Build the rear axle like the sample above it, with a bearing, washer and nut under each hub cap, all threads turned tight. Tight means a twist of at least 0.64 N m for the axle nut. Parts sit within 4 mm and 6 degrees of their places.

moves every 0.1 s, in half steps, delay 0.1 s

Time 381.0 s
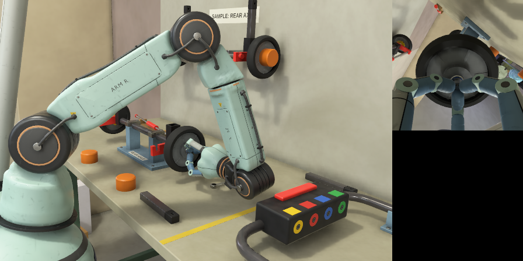C515 R495578495441500581420507441007t500487633i510506634m491505633e496499446

Rt500499500i501501500m499501500
Rt500497500i503502500m497502500
Rt500494500i505503500m495503500
Rt500493500i507504500m493504500
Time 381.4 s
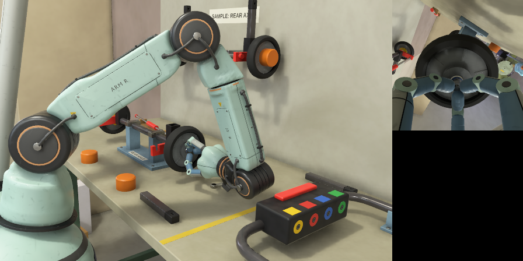C515 R495578495441500581419500441010t500486633i511507633m490506633e496499446

Rt500497500i505502500
hold
Rm499500500
Ri500500499
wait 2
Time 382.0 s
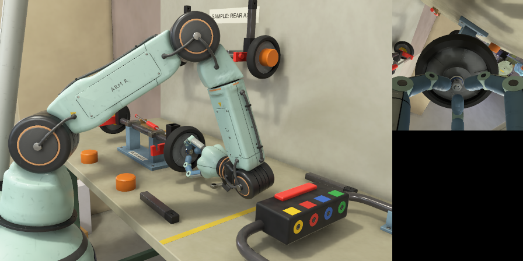C515 R495578495441500581419500441021t500481633i516509633m484509633e496499446

R500502500531500460500
R500502500560500419500
R501502501568500408500
R500502500569500406500
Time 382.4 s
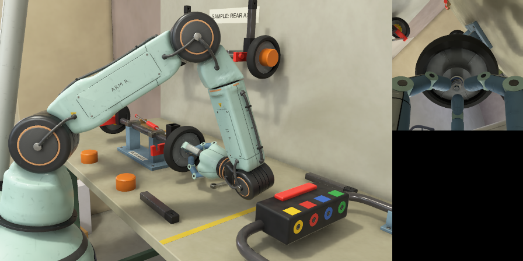C515 R495578495441500581428546448021t500481633i516509632m484509633e496499446

R500500500571500405500
R501500501571500405500
R501500501571500405500
R501502501569500406500
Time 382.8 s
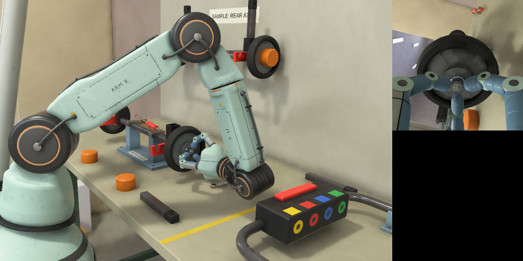C515 R495578495441500581485598489021t500481633i516509632m484509633e496499446

R501500501569500406500
R501500501571500405500
R500500500569500406500
R500500500569500406500
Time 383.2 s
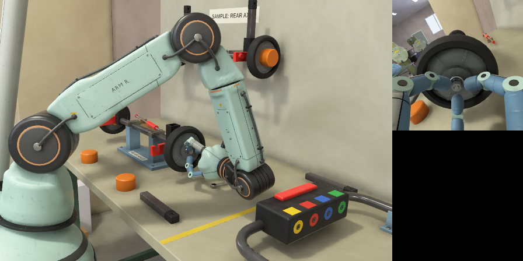C515 R496578495441500581559568543021t500481633i516509632m484509633e496500446

R501498501569500406500
R501498501569500406500
R500498500569500406500
R500498500569500403500
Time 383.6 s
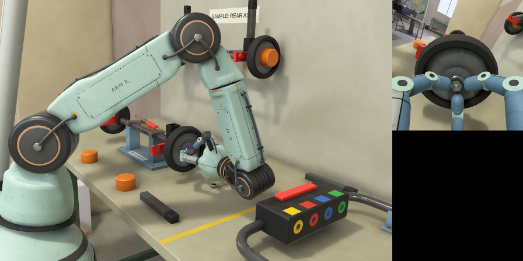C515 R496578495441499581581498559021t500481633i516509632m484509633e496500446

R500498500569500403500
R500498500567500409500t500505499i496498500m505497499
R500500500551500433500
R500500500532500456500t500505500i496498500m505497500
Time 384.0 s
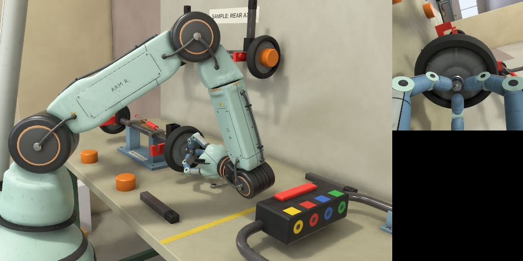C515 R496578495441499581552423537017t500484633i515509633m486508633e496499446

R500500500515500478500t500504500i496498500m504498500
Rt500501500i496498500m504498500
Rt500499500i496497500m504498500
R499500501496500507500i496497500m504497500
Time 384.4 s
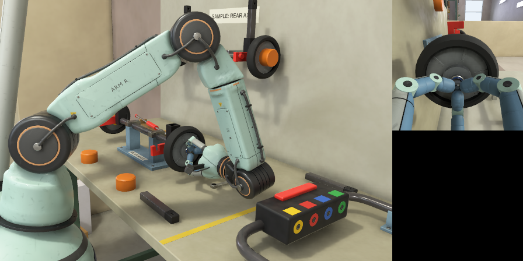C515 R496578495441500581540413529008t500487633i510506633m491505633e496499446

R499500501471500541500t500501500i499500500m501500500
R499502501443500578500t500504498i495498496m504498496
R497502503432500592500t500507496i492496493m508496493
R499502501431500594500t500509494i489494491m511494491
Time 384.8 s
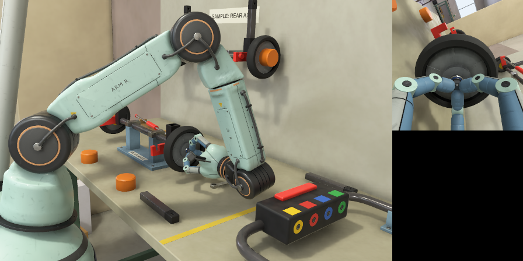C515 R496578495441500581568446549007t500487633i510506633m491505633e496499446

R499502501430500598500t500508495
R499502501431500597500
R499502501429500595500
R499500501429500595500
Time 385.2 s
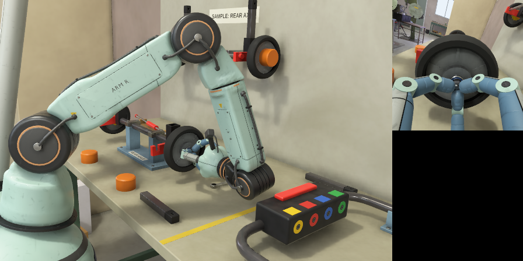C515 R496578495441499581576533556007t500487633i510506633m491505633e496500446

R499500501431500594500
R499500501429500595500
R499500501429500595500
R499500501431502594500
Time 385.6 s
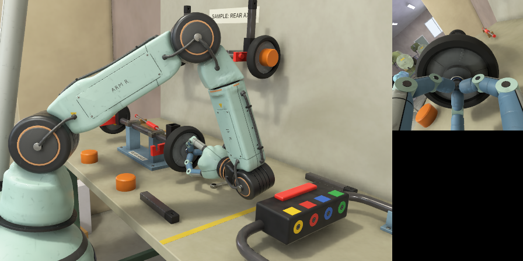C515 R495578495441500580527594520007t500487633i510506633m491505633e496499446

R499500501431502594500
R499500501431500594500
R499500501431500594500
R499500501429500595500
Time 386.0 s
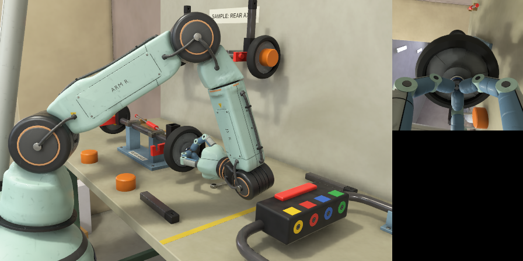C515 R495578495441500581458586470007t500487633i510506633m491505633e496499446

R499498501428500597500
R500500503435500589500
R500500503451500566500
R499500501467500543500t500506496i492495494m509495494
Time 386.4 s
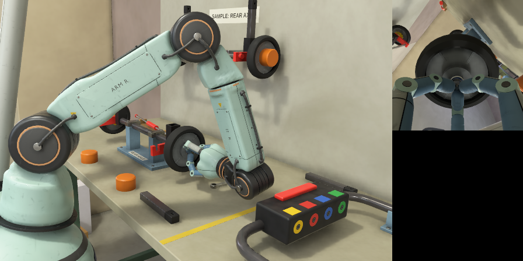C515 R495578495441499581421517442007t500487633i510506633m491505633e496499446

R499500501484500521500t500502499i497498498m503498498
Rt500499500i501501500m499501500
Rt500496500i503502500m497502500
R499500501500500500500t500494500i505503500m495503500
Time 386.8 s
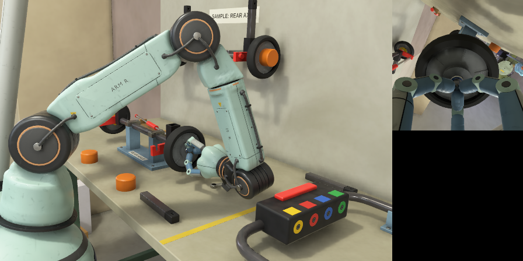C515 R495578495441500581419500441008t500487632i510506633m491505633e496499446

Ri506503500m493504500
Rt500498500
hold
hold
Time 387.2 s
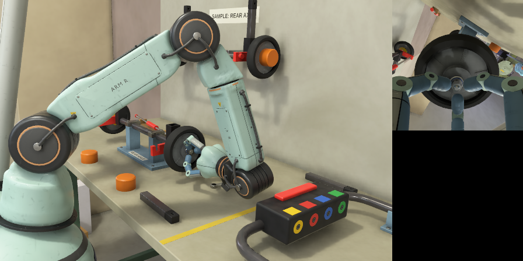C515 R495578495441500581419500441021t500481633i516509633m484509633e496499446

hold
R501502501529500459500
R501502501560500419500
R500502500569500406500
R500502500569500406500
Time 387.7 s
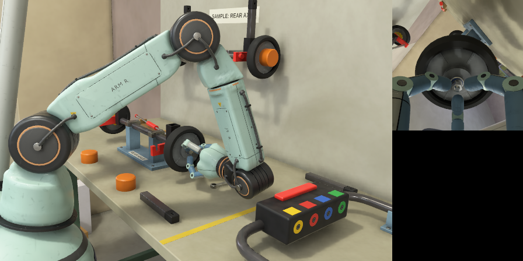C515 R495578495441500581425536445022t500482633i516509633m484510633e496499446

R500500500571500405500
R503500500571500405500
R503502500569500406500
R501502501569500406500
